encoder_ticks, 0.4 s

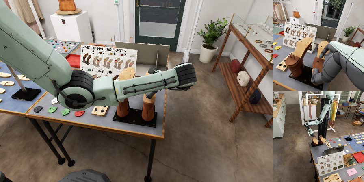R joints 63 25 74 47 -103 -49, 444 -350 245, -3 48 -88, 100 9 1, 31, tips 22 22 133, 21 90 134, 8 54 76, -13 51 68. Torso joints 840. Base. Camera -103 -450 714, 73 21 -65, 29 -96 1
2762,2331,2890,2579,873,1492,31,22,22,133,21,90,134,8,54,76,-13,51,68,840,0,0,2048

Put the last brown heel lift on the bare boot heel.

2760,2331,2870,2577,889,1478,16,22,29,131,22,83,132,8,54,76,-13,52,68,840,0,0,2048
